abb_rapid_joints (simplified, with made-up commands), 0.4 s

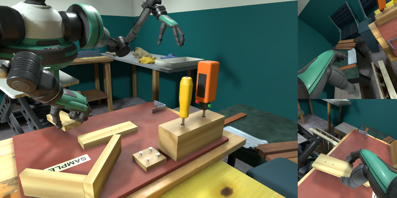R joints 88 62 -92 114 119 -60 -35, 370 -111 60, -37 6 -93, 15 99 0, 43, tips 15 19 124, 23 77 125, 5 78 125, -10 43 56, -22 42 51. L joints -18 61 71 122 82 -98 4, 355 479 255, 0 0 -100, -100 0 0, 96, tips 15 12 123, 21 -106 124, 4 -106 125, -13 -107 122, -28 -104 102. Torso joints 194. Base. Camera 862 -392 312, -55 76 -33, 81 59 0
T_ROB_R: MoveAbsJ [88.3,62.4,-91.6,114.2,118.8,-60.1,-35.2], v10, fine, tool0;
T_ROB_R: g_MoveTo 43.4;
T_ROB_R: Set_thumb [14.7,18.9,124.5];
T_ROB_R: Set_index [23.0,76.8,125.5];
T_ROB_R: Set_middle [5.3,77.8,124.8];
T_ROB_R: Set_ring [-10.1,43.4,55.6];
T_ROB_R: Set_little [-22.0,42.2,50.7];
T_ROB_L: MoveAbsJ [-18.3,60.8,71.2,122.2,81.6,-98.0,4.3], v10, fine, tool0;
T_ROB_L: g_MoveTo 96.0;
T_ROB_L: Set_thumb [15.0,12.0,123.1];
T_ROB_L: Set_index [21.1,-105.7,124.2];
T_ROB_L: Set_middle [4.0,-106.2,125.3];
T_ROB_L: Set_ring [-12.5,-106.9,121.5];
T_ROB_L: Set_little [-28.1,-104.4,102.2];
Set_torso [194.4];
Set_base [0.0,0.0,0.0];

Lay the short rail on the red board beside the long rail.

T_ROB_R: MoveAbsJ [87.3,72.3,-91.7,120.5,113.7,-50.8,-22.8], v100, fine, tool0;
T_ROB_R: g_MoveTo 28.8;
T_ROB_R: Set_thumb [19.4,62.9,106.5];
T_ROB_R: Set_index [20.8,49.8,117.6];
T_ROB_R: Set_middle [5.3,57.8,118.8];
T_ROB_R: Set_ring [-10.4,42.8,55.6];
T_ROB_R: Set_little [-21.7,42.2,50.7];
Set_base [0.0,0.1,0.0];
